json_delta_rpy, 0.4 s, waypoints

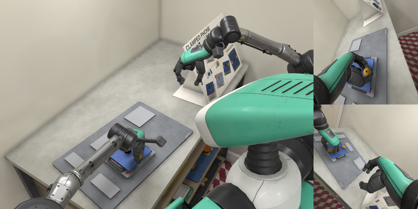R 467 -160 252, 1 0 -100, 84 54 1, 34, tips 15 22 124, 24 71 125, 6 72 125, -10 41 66, -21 39 60. L 456 81 62, 0 1 -100, -68 73 1, 22, tips 16 -29 124, 23 -66 125, 6 -66 124, -10 -40 63, -21 -39 57. Base. Camera -58 425 795, 59 -49 -64, -65 -76 -1

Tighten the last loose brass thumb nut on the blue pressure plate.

{"right": {"position": {"x": 0.2, "y": -0.2, "z": -0.3}, "grip": 0.35, "thumb": {"thumb_x": 0.2, "thumb_y": -0.6, "thumb_z": 0.0}, "ring": {"ring_x": -0.1, "ring_y": -0.2, "ring_z": -1.0}, "little": {"little_x": 0.2, "little_y": 0.0, "little_z": 0.1}}, "left": {"position": {"x": 0.6, "y": 1.1, "z": -0.4}, "rotation": {"roll": -0.2, "pitch": 0.2, "yaw": -39.6}, "grip": 0.07, "thumb": {"thumb_x": -0.3, "thumb_y": -8.7, "thumb_z": -1.9}, "index": {"index_x": -0.4, "index_y": 3.2, "index_z": -0.8}, "middle": {"middle_x": 0.1, "middle_y": 2.7, "middle_z": -1.0}, "ring": {"ring_x": 0.1, "ring_y": 0.1, "ring_z": -4.8}, "little": {"little_x": 0.6, "little_y": -0.6, "little_z": -3.0}}, "base": {"forward": 0.4, "left": 0.0, "turn_left": 0.0}}
